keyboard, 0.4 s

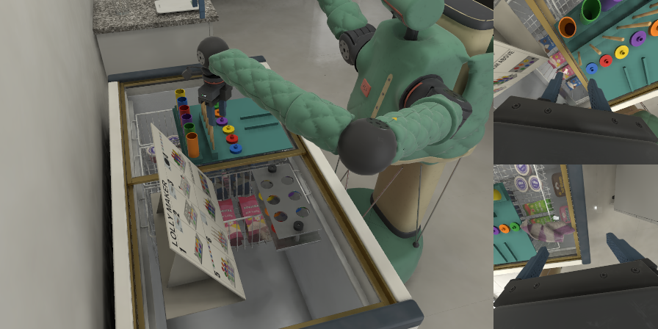R -189 633 1605, 0 100 0, -32 0 95, 110. L -89 731 1023, 0 100 0, 50 0 86, 48. Base. Camera 906, 0 67 74, 100 0 0

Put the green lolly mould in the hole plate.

L> a71 f5 w45 q1
